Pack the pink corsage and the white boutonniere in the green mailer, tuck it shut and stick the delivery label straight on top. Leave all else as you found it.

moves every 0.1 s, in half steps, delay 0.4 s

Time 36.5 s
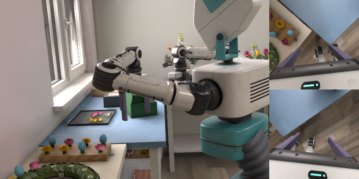C512 R554613655500600500570500571128e623556682 L499605592500600500570500571128e478549520

hold
L501494499500498500500
L506484494501496499460
L513468490503492497460
L521450485504486496460
L526432480504482493460
L530424476506480492460
L531420475507480490460
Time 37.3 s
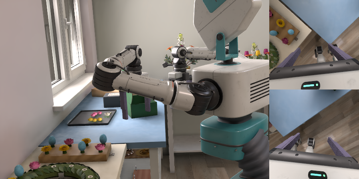C512 R554613655500600500570500571128e623556682 L500603591501600501568499573120e478548520

L531418475504480490460e516470476
L530424476504480490500e517468480
L527432479503482492464
L520446483501486493500
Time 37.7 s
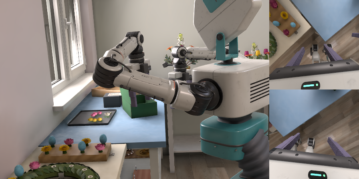C512 R554613655500600500570500571128e623556682 L506587586505600506557492582088e480544515

L513466490501492496500
L507484496500496497500
hold
L500500500
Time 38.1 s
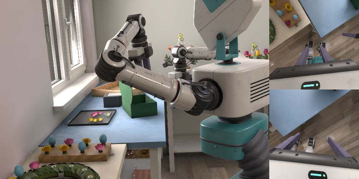C512 R554613655500600500570500571128e623555682 L512571581511599511544486589048e483538510

hold
hold
hold
B500500499
B500500494
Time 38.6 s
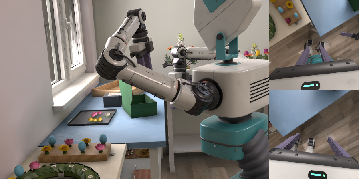C512 R554613655500600500570500571128e623555682 L513568580512599511541485590044e484536510

B500500485
B499500475
R501500501 L501500501 B499500465
B499500456
B498500447
B498500440
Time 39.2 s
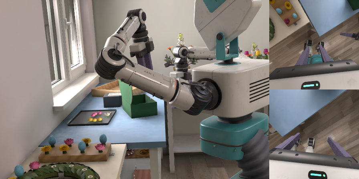C512 R557613656500600500572500569128e626555682 L514568583512599511544485588044e483536512

R503500500 L502498501 B498500435
B498500430
B498500426
L500500500 B498500424
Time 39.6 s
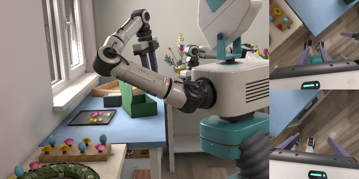C512 R573613661500600500582500558128e643556677 L520568595514599509557485581044e479536528

B498500423
B498501423
B498501425
B498500428
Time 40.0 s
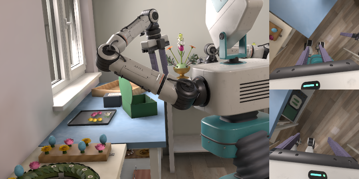C512 R598613665500600500593500538128e669556665 L531567612515599505573485566044e477536555

B498500432
B498500437
B498500444
B498500452
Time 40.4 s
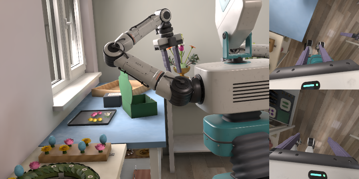C512 R624613662500600500599500515128e694556645 L547567627516599501587485547044e480536585

B499500461
R498500500 B499500470
L498500500 B500500479
B500500489
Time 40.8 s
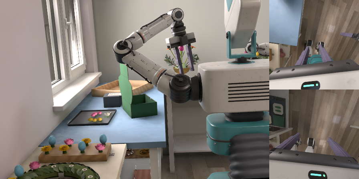C512 R645613655500600500600500496128e710556625 L562567636516599498594485530044e489536608

R498500502 L498500500 B502500497
B508500500
B516500500
L500502502 B525500500
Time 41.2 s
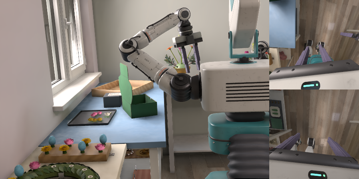C512 R653613651500600500599500488128e717556614 L569567639516599497596485522044e495536619

B534500500
B541500500
B547500499
B553500499
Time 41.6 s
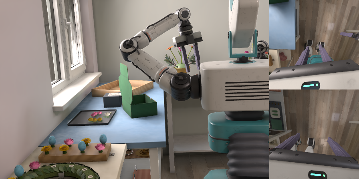C512 R653613656500600500599500488128e717556617 L569567643516599497596485522044e496536623

B558500500
B562500500
R500500500 B565500499
B567500499
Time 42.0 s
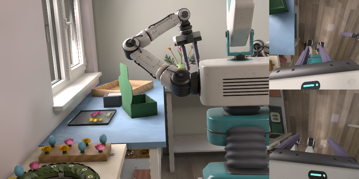C512 R656613675500600500599500487128e720556634 L572567662516599497596485522044e498536640

B568500500
B567500500
B566500499
B564500499
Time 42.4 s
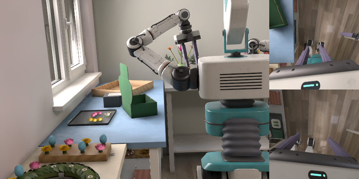C512 R660613703500600500599500487128e723556661 L575567691516599497596485521044e501536668

B560500500
B555500500
B550500500
B544500500
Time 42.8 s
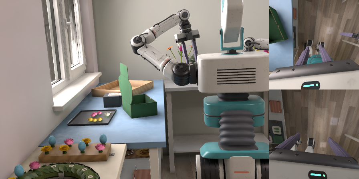C512 R664613733500600500599500487128e727556691 L579567721516599497597485521044e505536698

B536500499
B529500499
B521500500
B512500500
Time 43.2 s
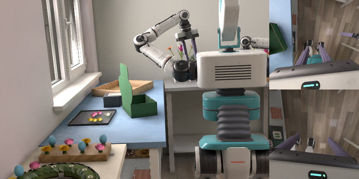C512 R667613757500600500599500487128e730556716 L583568745516599497597485521044e509536723

B505500501
B502500505
B503500513
B506500522
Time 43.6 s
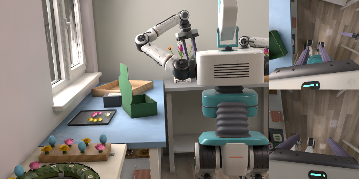C512 R668613769500600500599500487128e732556730 L584568757516599497597485521044e510536737

B509500531
B511500539
R498500500 B513500546
L498500500 B516501553
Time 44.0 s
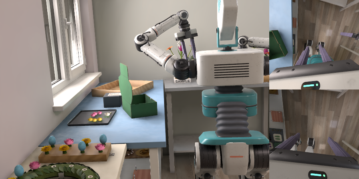C512 R666613772500600500599500490128e731556734 L582567757516599498596485524044e509536736

B517501559
B518501564
R500500500 L500500498 B520501569
B521501573
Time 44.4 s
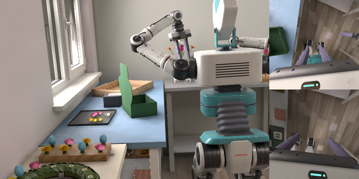C512 R653613782500600500600500503128e724555751 L572567756516599500592485536044e503536728

B521502576
R498500499 B522502578
B522502579
L500500500500498500500 B522502579
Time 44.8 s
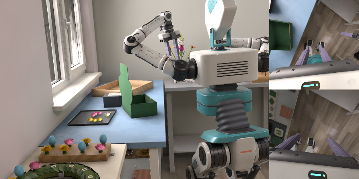C512 R629613795500600500597500523128e706555778 L555567753516599503583485554044e494536712

B522501578
B522501577
B521501574
B520502570
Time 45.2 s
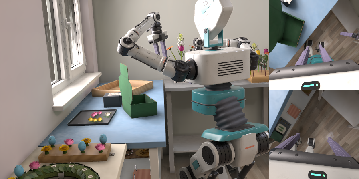C512 R599613804500600500589500546128e677555806 L537568745515599507567485573044e488536690

B518502565
B516501559
L500500500 B515500553
B513500547
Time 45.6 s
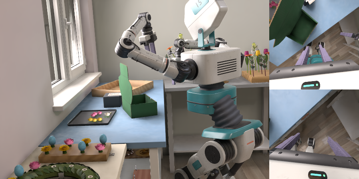C512 R568613805500600500575500566128e643556826 L522568733513599511547485587044e487536668

R501500502 B511501539
L500500500500502500500 B509501531
B507500523
L501500502 B504500515
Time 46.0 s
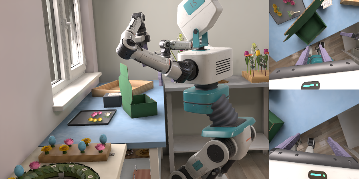C512 R545613801500600500562500578128e614555835 L513567722511599513531485594044e490536651

R503500501
hold
L501500502
hold
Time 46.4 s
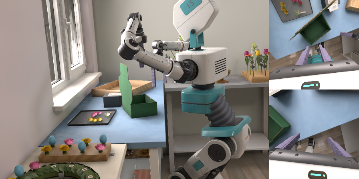C512 R534613797500600500555500583128e598556838 L508568716510599514523484596044e493537642

hold
hold
E507500
E529500
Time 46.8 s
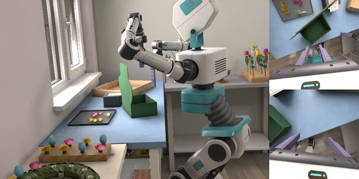C512 R534613797500600500555500584128e596556838 L509568716510599513523485596044e494536641

E558500
E578500
E578500
E555500
hold
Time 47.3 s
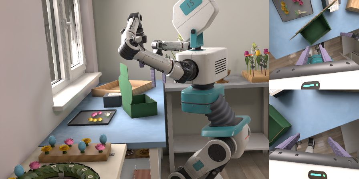C512 R534613797500600500555500584128e596556838 L509568716510599513523485596044e494536641

hold
hold
hold
hold
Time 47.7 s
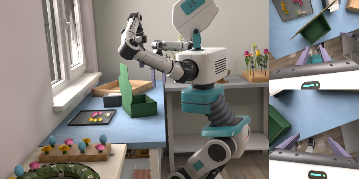C512 R534613797500600500555500584128e596556838 L509568716510599514523485596044e494536641

hold
L491494504498496500500
L477488509498490500500
L456478517498482502500
L439470524499474506500
L427466533504470511500e507476523
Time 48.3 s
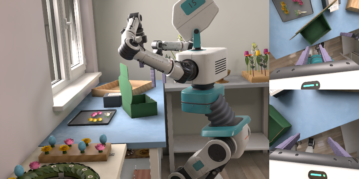C512 R534613797500600500555500584128e596556838 L509568716510599514523485596044e494536641

L419468536509468515500e517466515
L416476531509468517500e514474509
L415488525509468517500e505490507
L416510516508468511500e496504503
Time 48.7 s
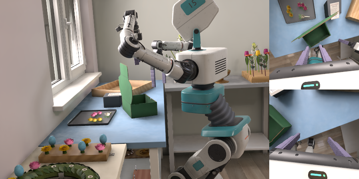C512 R534613797500600500555500584128e596556838 L499563719506599513510486599044e494534645

L415530504503466507500
L421550491498466502500
L430566485495466497500
L437576480491466494500
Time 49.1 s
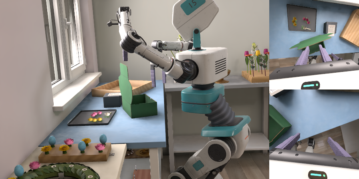C512 R534613797500600500555500584128e596556838 L481558726491598519488480597044e496529649

L445580478488468492500
L449584479488468492500e486522513
L451586479488468492500e487520517
L454586482487468494500
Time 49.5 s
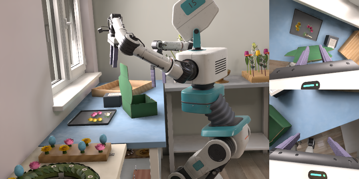C512 R534613797500600500555500584128e596556838 L464568725486598515463480591044e493533649

L455588486487468496500
L453588489489468498500
L451588491489468498500
L452588493492468500500
